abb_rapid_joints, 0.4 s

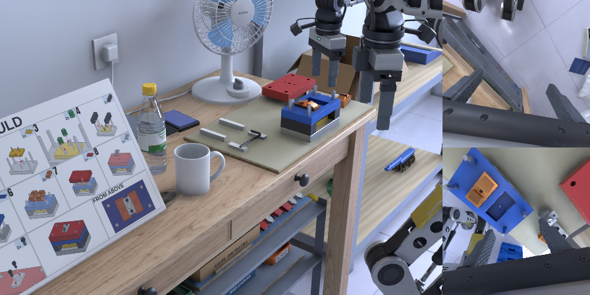R joints 102 84 -98 130 -87 92 28, 314 -324 136, 1 0 -100, 31 -95 0, 76. L joints -24 131 46 119 129 -84 52, 339 219 282, 0 0 -100, 0 100 0, 110. Torso joints 332. Base. Camera 668 1279 754, -5 -89 -46, -100 5 0
T_ROB_R: MoveAbsJ [101.8,84.5,-98.0,130.2,-86.9,91.7,27.9], vmax, fine, tool0;
T_ROB_R: g_MoveTo 75.9;
T_ROB_L: MoveAbsJ [-24.4,131.4,46.3,118.8,129.2,-83.8,51.8], vmax, fine, tool0;
T_ROB_L: g_MoveTo 110.0;
Set_torso [332.3];
Set_base [0.0,0.0,0.0];

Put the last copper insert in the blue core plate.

T_ROB_R: MoveAbsJ [102.1,101.5,-97.4,132.9,-88.9,94.9,42.2], vmax, fine, tool0;
T_ROB_L: MoveAbsJ [-24.4,131.4,46.3,118.9,129.1,-83.8,51.8], vmax, fine, tool0;
Set_base [-0.1,0.1,0.0];
